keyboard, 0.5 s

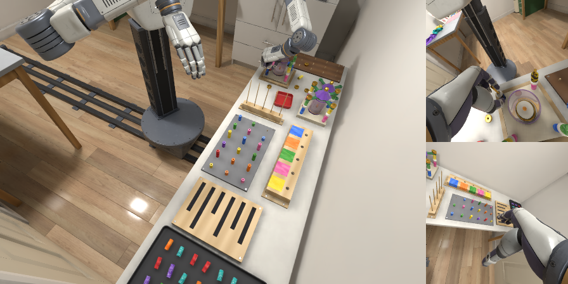R -54 428 601, 0 100 0, 61 0 -79, 96, tips 15 -12 123, 21 106 124, 4 106 125, -13 107 122, -28 104 102. L 282 649 902, 9 97 22, 93 0 -37, 12, tips 15 -27 124, 15 -66 125, 6 -43 74, -10 -40 66, -22 -39 60. Base. Camera 1517, 3 81 58, 100 -4 0

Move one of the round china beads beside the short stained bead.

L> x11 thumb 0 -4 0 index 0 4 0
